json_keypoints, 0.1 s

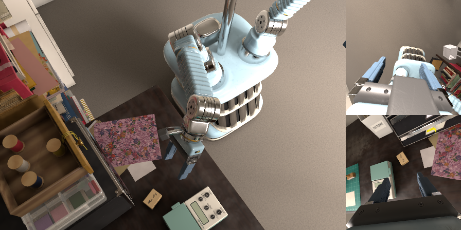R 448 -591 130, 19 -53 -82, -97 2 -24, 72. L 425 202 163, 0 0 -100, 0 -100 0, 94. Camera 671 -723 1026, -37 22 -90, 54 84 -2
{"right": {"points": [425.2, -527.3, 228.6, 493.0, -592.1, 140.7, 403.6, -590.4, 118.8]}, "left": {"points": [425.1, 202.1, 283.4, 424.8, 145.1, 163.5, 424.8, 259.1, 163.4]}}

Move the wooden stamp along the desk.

{"right": {"points": [427.7, -568.7, 206.0, 499.1, -632.9, 120.6, 409.5, -650.1, 108.2]}, "left": {"points": [425.0, 202.1, 283.5, 424.9, 145.1, 163.5, 424.9, 259.1, 163.5]}}
